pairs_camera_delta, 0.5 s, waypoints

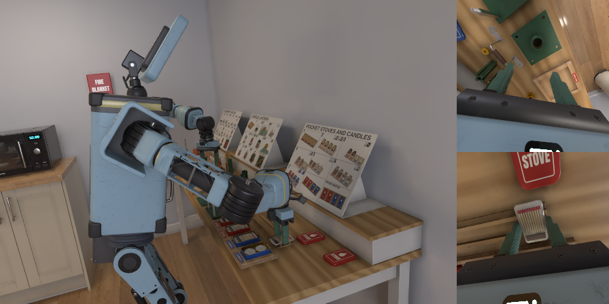R 192 305 1072, 10 97 23, 32 19 -93, 45. L -92 61 1522, 10 97 22, -89 -1 45, 67. Base. Camera 1386, -10 -97 -23

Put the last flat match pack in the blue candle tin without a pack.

R: position x=-26 y=-28 z=-23 rotation rx=+0.0 ry=+0.0 rz=+0.0 grip=-6 | L: position x=+0 y=+0 z=+0 | base forward=+0 left=+0 turn_left=+0.0
